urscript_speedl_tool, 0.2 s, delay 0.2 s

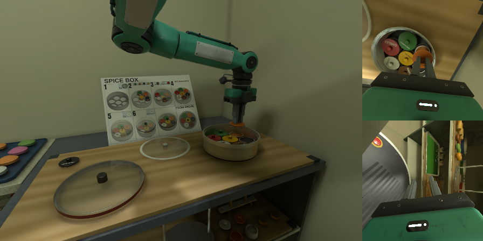R 176 608 68, -69 55 47, -36 -83 43, 34. L 215 199 617, -1 100 1, 93 1 37, 13. Base. Camera 1127, 0 31 95, 100 2 0

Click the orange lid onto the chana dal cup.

speedl(in_tool([0.000, 0.000, 0.000, 0.00, 0.00, 0.00]), a=5) # right
rq_move(175) # right
speedl(in_tool([0.002, -0.002, 0.036, 0.00, 0.00, 0.00]), a=5) # left
rq_move(255) # left
set_base([0.000, 0.000, 0.00])
